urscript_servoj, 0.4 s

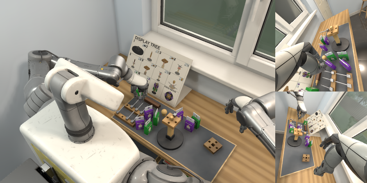R joints 49 76 -45 128 80 -57 13, 568 -242 353, 0 0 -100, 64 77 0, 81, tips 11 2 134, 26 100 135, 7 100 135, -11 44 71. L joints 38 68 -58 122 62 -45 8, 556 235 184, 0 1 -100, -58 82 1, 2, tips 16 -37 134, 17 -62 136, 7 -48 69, -11 -46 61. Torso joints 862. Base. Camera -141 -380 1192, 51 47 -72, 63 -77 -5
servoj([0.8523, 1.3325, -0.7862, 2.2401, 1.3926, -0.9915, 0.2228]) # right
rq_move(55) # right
set_thumb([0.011, 0.002, 0.134]) # right
set_index([0.026, 0.100, 0.135]) # right
set_middle([0.007, 0.100, 0.135]) # right
set_ring([-0.011, 0.044, 0.071]) # right
servoj([0.6643, 1.1881, -1.0114, 2.1258, 1.0753, -0.7779, 0.1333]) # left
rq_move(251) # left
set_thumb([0.016, -0.037, 0.134]) # left
set_index([0.017, -0.062, 0.136]) # left
set_middle([0.007, -0.048, 0.069]) # left
set_ring([-0.011, -0.046, 0.061]) # left
set_torso([0.862])
set_base([0.000, 0.000, 0.0000])

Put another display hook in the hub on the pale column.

servoj([0.8520, 1.3323, -0.7864, 2.2392, 1.3922, -0.9910, 0.2218]) # right
rq_move(54) # right
set_thumb([0.011, 0.001, 0.133]) # right
set_ring([-0.011, 0.044, 0.070]) # right
servoj([0.6579, 0.9005, -0.9745, 2.2910, 0.5372, -1.3042, 0.9304]) # left
rq_move(255) # left
set_thumb([0.017, -0.050, 0.130]) # left
set_index([0.019, -0.048, 0.131]) # left
set_middle([0.007, -0.049, 0.068]) # left
set_ring([-0.011, -0.045, 0.061]) # left
set_base([0.000, 0.000, -0.0001])
